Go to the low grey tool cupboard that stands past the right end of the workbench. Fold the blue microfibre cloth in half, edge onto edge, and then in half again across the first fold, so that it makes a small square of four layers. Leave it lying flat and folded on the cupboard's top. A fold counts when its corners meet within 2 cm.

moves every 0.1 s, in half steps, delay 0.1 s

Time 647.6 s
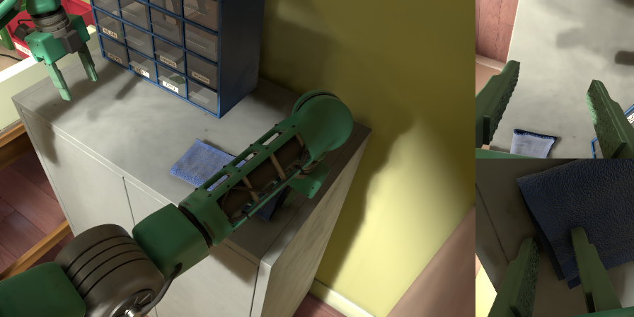C548 R525670382483598510416480551027e466616313 L421647437517598490549500587068e353610372

R497508500
hold
hold
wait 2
R501502499500500500497
R501502499500500500504e499512499
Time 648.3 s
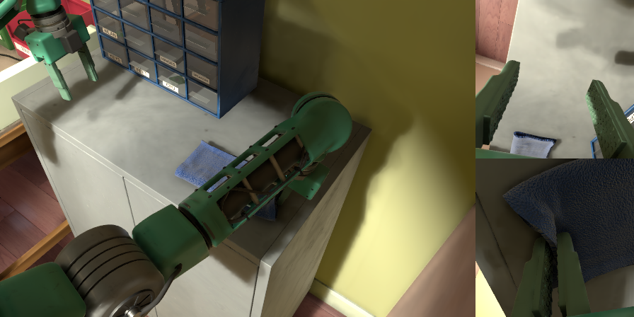C548 R525670383483598510416480551008e466616313 L421647437517598490549500587068e353611372

Re499510499
hold
hold
R499502499500500500505
R497496500497500497500
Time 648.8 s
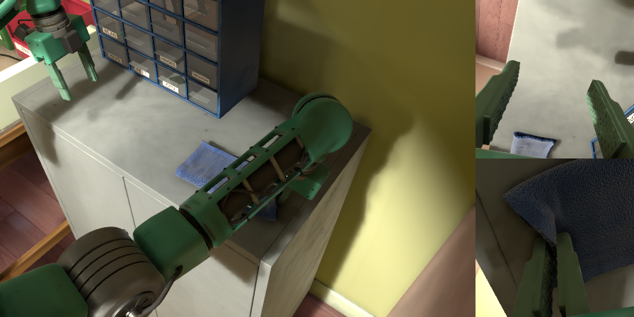C548 R525670382483598511416480551007e466617313 L421647437517598490549500587068e353611372

R491480503495502491500
R484458509491502484500
R471436519488500478500
R457424527484500477500
R442426535482500475500
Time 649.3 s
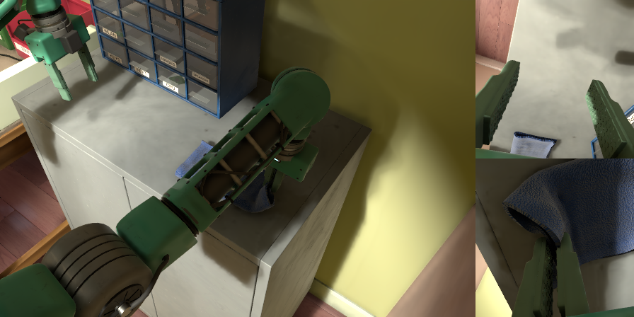C548 R520659386497600503415496553007e461616314 L421647437517598490549500587068e353611372

R432442541483500472500
R425466545481500471500
R422488548481500471500
R422512548483500472500
R432526541485500475500
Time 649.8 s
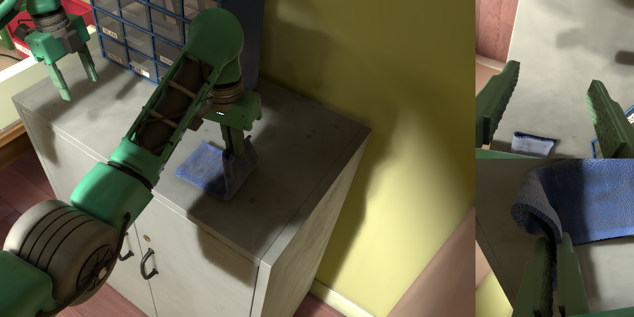C548 R501652397521597487418525551007e450613322 L421647437517598490549500587068e353611372

R449532531488500481500
R470524520495500488500
hold
R497502500499500499500
hold
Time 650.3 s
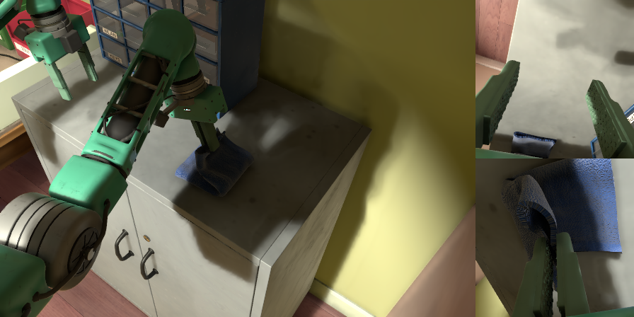C548 R494656401530594482421535550007e446614325 L421647437517598490549500587068e353611372

hold
hold
R496506504497500494500
R490512510493498490500
R481522515488498481500
